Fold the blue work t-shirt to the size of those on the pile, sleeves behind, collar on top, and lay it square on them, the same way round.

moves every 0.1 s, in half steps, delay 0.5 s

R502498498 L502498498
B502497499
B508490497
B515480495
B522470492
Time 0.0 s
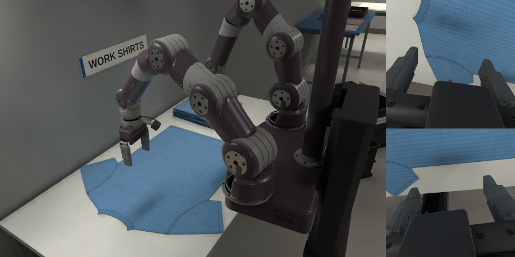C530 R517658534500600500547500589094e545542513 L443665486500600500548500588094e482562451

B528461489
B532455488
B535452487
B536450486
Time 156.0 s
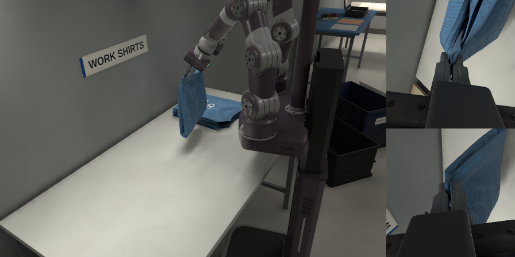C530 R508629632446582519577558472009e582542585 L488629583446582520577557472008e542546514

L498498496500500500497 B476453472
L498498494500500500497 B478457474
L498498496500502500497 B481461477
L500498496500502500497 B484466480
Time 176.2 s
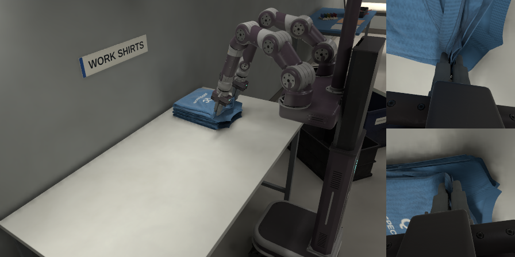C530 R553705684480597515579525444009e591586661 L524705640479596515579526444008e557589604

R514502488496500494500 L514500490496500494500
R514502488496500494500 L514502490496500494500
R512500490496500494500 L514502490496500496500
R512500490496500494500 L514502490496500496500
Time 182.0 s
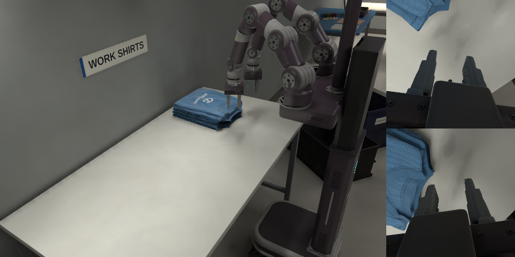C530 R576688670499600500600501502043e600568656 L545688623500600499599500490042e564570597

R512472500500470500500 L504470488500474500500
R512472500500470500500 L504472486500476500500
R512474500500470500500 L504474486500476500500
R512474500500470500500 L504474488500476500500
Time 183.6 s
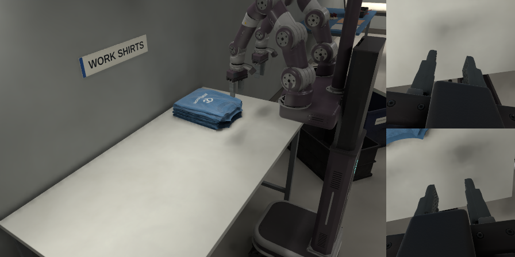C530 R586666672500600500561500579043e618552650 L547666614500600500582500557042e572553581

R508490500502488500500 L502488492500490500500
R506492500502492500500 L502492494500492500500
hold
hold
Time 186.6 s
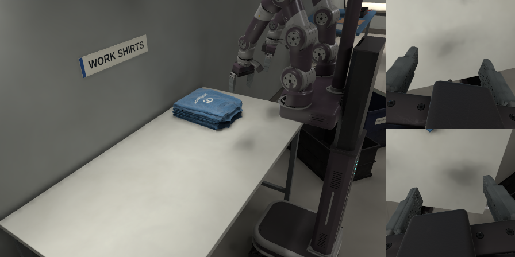C530 R594655673484599504524500597094e635544641 L550655606491599514585500553094e584545565

done
